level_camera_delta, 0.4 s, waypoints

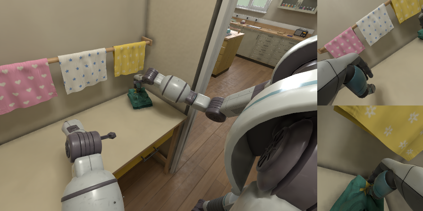R -86 648 1005, -11 98 19, -42 -22 88, 0, tips 21 46 154, 30 67 156, 6 62 155. L -286 569 437, -24 94 25, 64 34 -68, 23, tips 21 -37 153, 29 -80 155, 6 -80 154. Base. Camera 1526, 7 61 79, 99 -12 0

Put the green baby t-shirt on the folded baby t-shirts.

R501495500499500499500t505539481i498472487m501487493 L500501499500500500499t500500500m500500500 B500500500
